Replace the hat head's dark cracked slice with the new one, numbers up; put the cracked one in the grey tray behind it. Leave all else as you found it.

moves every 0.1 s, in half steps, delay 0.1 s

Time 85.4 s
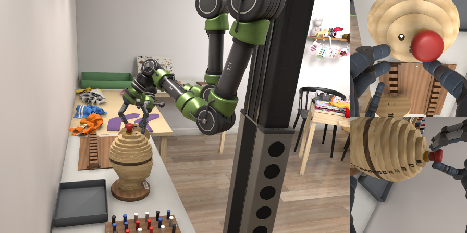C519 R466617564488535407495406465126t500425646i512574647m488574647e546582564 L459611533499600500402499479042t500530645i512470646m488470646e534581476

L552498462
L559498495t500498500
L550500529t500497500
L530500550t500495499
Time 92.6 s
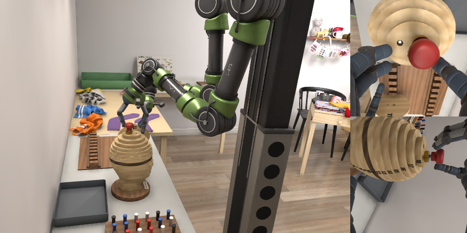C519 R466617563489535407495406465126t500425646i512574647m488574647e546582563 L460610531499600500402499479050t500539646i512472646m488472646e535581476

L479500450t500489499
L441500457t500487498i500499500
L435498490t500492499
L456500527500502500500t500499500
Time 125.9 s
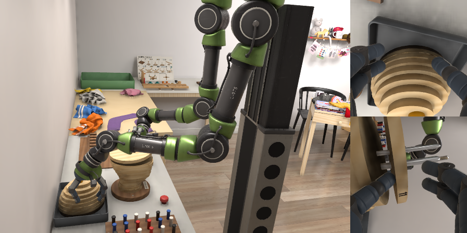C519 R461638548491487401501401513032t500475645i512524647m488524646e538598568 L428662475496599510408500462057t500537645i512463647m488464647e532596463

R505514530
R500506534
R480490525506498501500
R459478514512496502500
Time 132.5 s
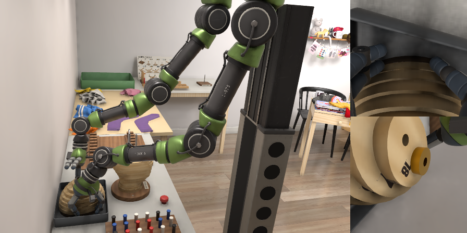C519 R408661496505553415507415447126t500392622i512602629m488602629e482581555 L425680480497600509409501458053t500535645i512466646m488462647e522594466

R517480484t500510509 L489466517t500501500m500506499
R516482486t500513511 L491470513m500508499
Rt500514512 Lt500501500m500509499
Rt500515512
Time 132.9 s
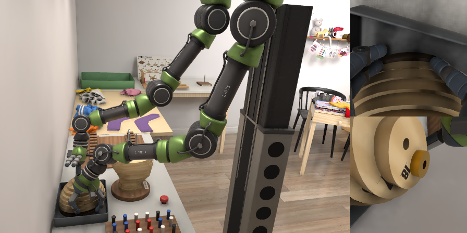C519 R408659496505553415507415447126t500393623i512602629m488602629e485583556 L426677480497600508409501458054t500535645i512466646m488461647e524594466

Rt500515511 Lm500510499
Rt500515511 Lt500497500i500502500m500504500
Lt500493499i500505499m500505499
hold
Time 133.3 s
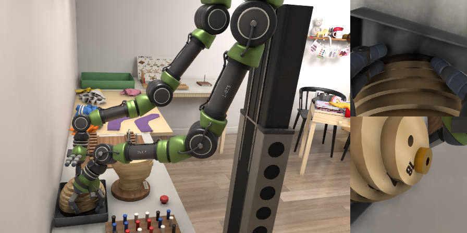C519 R408659497505554416507416447126t500396625i512602629m488602629e485583556 L426678479497600508409501458054t500535645i512467646m488462647e524594466

L486484518i500503500
R516486479e488480496 L486474518t500497499m500506499e484484505
R516468479t500513509e488462496 L486456518t500499500i500499501m500505500e486466506
R516450479e490448497 L486438518i500498500e486450504
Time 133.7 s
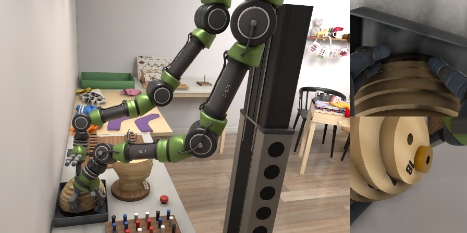C519 R408657497505554416507416446126t500396625i512602629m488602629e485581556 L425675479497600508410501457051t500533645i512470646m488459647e524592466

R516438479e492442498 L488428518t500501500e488444505
R517436480e492442498 L488426518i500498500m500504499e488444505
R516442479e490440497 L488432518e486444504
R515456481e484442496 L486446518i500498500e484448505
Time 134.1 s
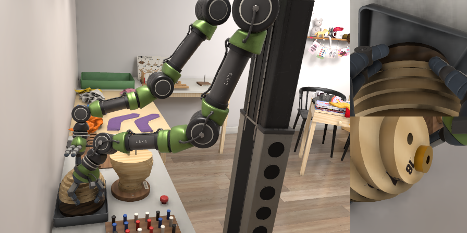C519 R408648497505554416507416446126t500396626i512602629m488602629e485574556 L426666479497600508410501457053t500534645i512468646m488459647e524585466

Lt500499500i500499500m500505500
Lt500497500i500501500m500506500
R516496479 Lt500496500i500503500m500508500
Rt500513509 L486484518t500496499
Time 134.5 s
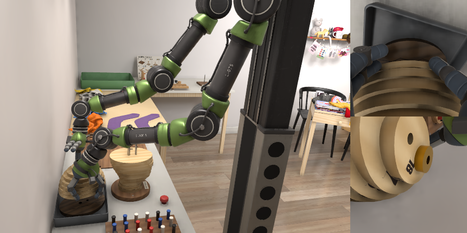C519 R408644497505554416507416446126t500396626i512602629m488602629e485567556 L425663479497600508410501457053t500534645i512468646m488459647e524579466

hold
Rt500514509 L488484518t500498499i500499500m500507499
R516490479 L488480518t500499500
R516474479 L488464518t500500501i500498500m500506499
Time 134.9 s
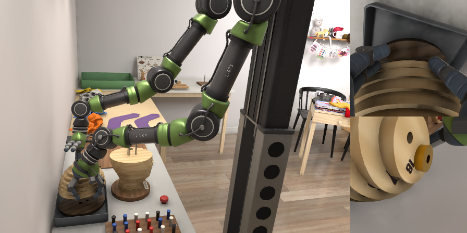C519 R408644497505554416507416446126t500396626i512602629m488602629e485568556 L425663479497600508410501457052t500533645i512469646m488459647e524579466

R517454480t500513509 L487444520
R517430480 L487418520t500498500
R519412481483502493500 L487400520503500506500
R519398481483504493500 L490386519t500499499
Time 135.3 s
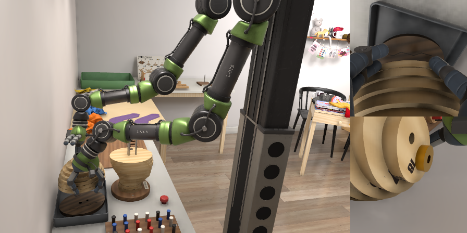C519 R408636497504554416507416446126t500397627i512602629m488602629e488570557 L425654479497600508410501457053t500534646i512468646m488459647e526580466

R523392483483504493500 L492380523502502505500
R531390489483506493500 L499380527502504505500i500499500
R539392496483508493500 L505382532503506504500
R547396505484512492500 L515386540504510505500t500498500i500501500m500507500
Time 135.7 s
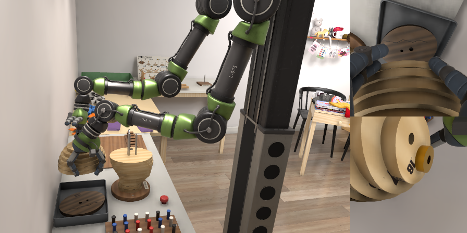C519 R410618498502554416508416447126t500397626i512602629m488602629e493573559 L426636480496600507409499459053t500534645i512468646m488458647e529581465

R555400511484516492500 L523388546504512505500t500497500m500508500
R566406517484518492500 L532396551504514505500i500502500
R572414522482520491500 L539404555505516503500
R580424529482522491500 L545414560505520503500
